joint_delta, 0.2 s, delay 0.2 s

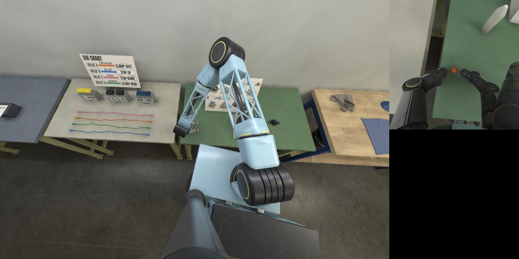R joints -21 77 36 125 46 -62 57, 415 389 46, 45 7 -89, 27 -96 5, 28, tips 0 -26 176, 30 123 158, 0 24 178, -30 124 157. Torso joints 845. Camera -4 217 1071, 37 9 -92, 23 -97 0

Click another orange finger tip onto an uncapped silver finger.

R505502498496491506500500t500500500i500501499m500500500r500500501
